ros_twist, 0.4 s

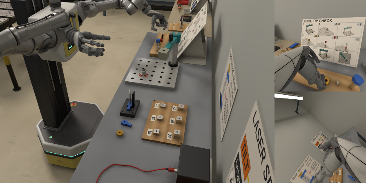R 493 -405 1188, 99 13 -3, 13 -99 8, 104, tips 9 -10 133, 25 112 135, 7 113 135, -11 113 131. L 623 283 970, 29 -43 -86, -83 -55 0, 26, tips 15 -21 122, 17 -80 123, 6 -47 80, -11 -43 71. Base. Camera 839 -1267 1621, -19 78 -60, 97 24 0

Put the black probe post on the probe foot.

right_twist: {linear: {x: 0.000, y: 0.001, z: 0.000}, angular: {x: 0.00, y: 0.00, z: 0.00}}
right_gripper: {position: 0.104}
right_thumb: {thumb_x: 0.000, thumb_y: 0.000, thumb_z: 0.000}
right_index: {index_x: 0.000, index_y: 0.000, index_z: 0.000}
right_middle: {middle_x: 0.000, middle_y: 0.000, middle_z: 0.000}
right_ring: {ring_x: 0.000, ring_y: 0.000, ring_z: 0.000}
left_twist: {linear: {x: -0.011, y: 0.194, z: -0.059}, angular: {x: 0.00, y: 0.00, z: 0.45}}
left_gripper: {position: 0.026}
left_thumb: {thumb_x: 0.000, thumb_y: 0.000, thumb_z: 0.000}
left_index: {index_x: 0.000, index_y: 0.000, index_z: 0.000}
left_middle: {middle_x: 0.000, middle_y: 0.000, middle_z: 0.000}
left_ring: {ring_x: 0.000, ring_y: 0.000, ring_z: 0.000}
cmd_vel: {linear: {x: 0.000, y: 0.000}, angular: {z: 0.000}}
